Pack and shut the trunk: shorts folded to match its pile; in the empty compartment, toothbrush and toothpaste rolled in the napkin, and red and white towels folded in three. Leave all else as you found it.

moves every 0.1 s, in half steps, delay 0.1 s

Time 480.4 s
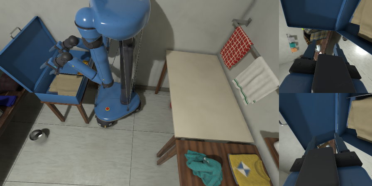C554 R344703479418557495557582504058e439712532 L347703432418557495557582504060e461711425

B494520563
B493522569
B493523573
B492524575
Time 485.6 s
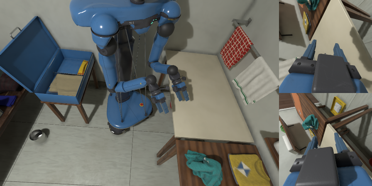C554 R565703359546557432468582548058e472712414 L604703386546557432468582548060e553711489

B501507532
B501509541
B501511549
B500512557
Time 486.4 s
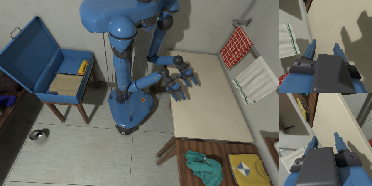C554 R604703393566557451454582534058e499712414 L633703431566557451454582534060e550711511

B500517578
B501517579
B501517577
B500517575
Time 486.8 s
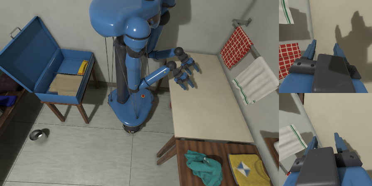C554 R624703424576557468447582522058e517712419 L642703468576557468447582522060e543711525

B500516573
B501515569
B501513562
B501512556
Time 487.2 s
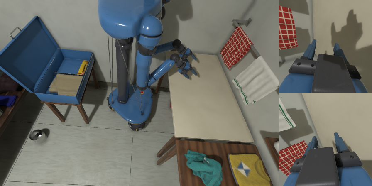C554 R635703454581557485443582510058e531712427 L644703501581557485444582510060e534711536

B501511549
B501509541
B500507532
B500505523
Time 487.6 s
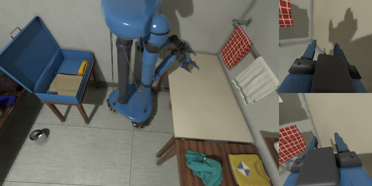C554 R639703472582557495443582503058e538712432 L641703520582557495443582503060e529711541

B500503513
hold
hold
R521492492502490490500 L521492492499504489500 B500500500
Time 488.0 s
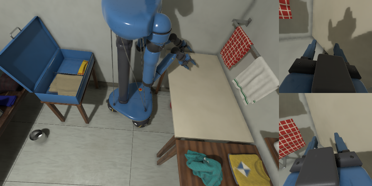C554 R639703477582557498443582501058e540712434 L640703525582557498443582501060e526711543

R539486485503482479500 L541484488498508479500
R545484482505480473500 L546482488498510474500
R545482482505480473500 L545482487497510472500
R544480480505480473500 L544482485497508472500
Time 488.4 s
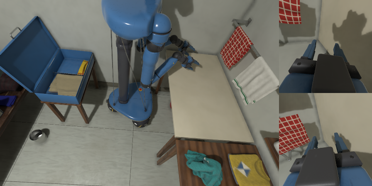C554 R647700474589544510456590497058e536713431 L648700523589544492456590503060e527712542

R545482482505478473500 L546482484498510474500
R543482483505478473500 L544482485498510474500
R542482481504482471500 L545482487496508473500
R547482486505492470500 L547482488495506471500
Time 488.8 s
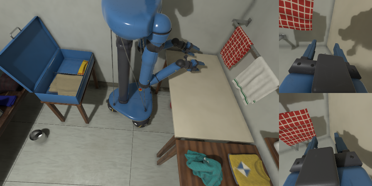C554 R658696470594522527478597494058e533712430 L660695519596522484478597503060e530712541

R551482490507500470500 L550484488496502469500
R552484492508504467500 L552484488495500467500
R552486492508504467500 L552486488495500467500
R550486493509504469500 L550484488495502467500
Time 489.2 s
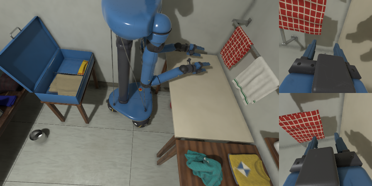C554 R668693468596501527499600499058e536713431 L670692516598500483500600500060e535712540

R550484493511504468500 L548484489495502467500
R550484497509504469500 L549486491493500468500
R549486500507502470500 L549486491494500470500
R549486500507502470500 L549486491496500469500
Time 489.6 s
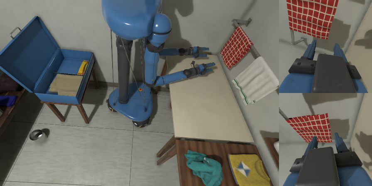C554 R681689468593473523526596507058e549712434 L683689514595472483527596495060e549712538

R548486498507504470500 L547486492495500471500
R540488500505512478500 L537488493496496479500
R530492501503520487500 L529492495498490487500
R523494502501522493500 L523494497499488489500
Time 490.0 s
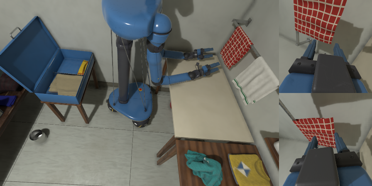C554 R690687467589456514543590507058e561709438 L692687512589456487543590494060e561710535

R523496502501522493500 L523494497500488491500
R525496501500524491500 L525496496498488492500
R525496501501524493500 L525496496499488494500
R516498501500514496500 L514498497500492496500
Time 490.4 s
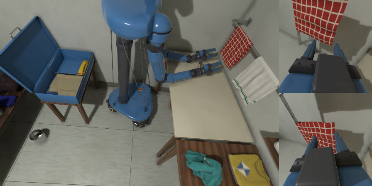C554 R695686468587451500549587500058e567707441 L696686512587451495549587497060e567708533

hold
hold
hold
L500500500
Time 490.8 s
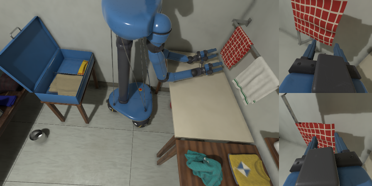C554 R696686468586450497550587498058e570706443 L697685511586450497550586498060e569707532

R500500500
L503500501
L503500501
hold
